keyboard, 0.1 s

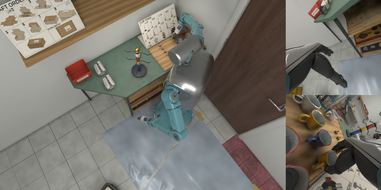R 281 1748 1342, -23 97 12, -47 0 -89, 52, tips 15 14 124, 24 81 126, 6 81 125. L -40 1852 449, 0 100 0, 89 0 -46, 96, tips 15 12 123, 21 -106 124, 4 -106 125. Base. Camera 2586, -3 93 36, 100 3 0

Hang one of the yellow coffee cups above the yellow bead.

R> x15
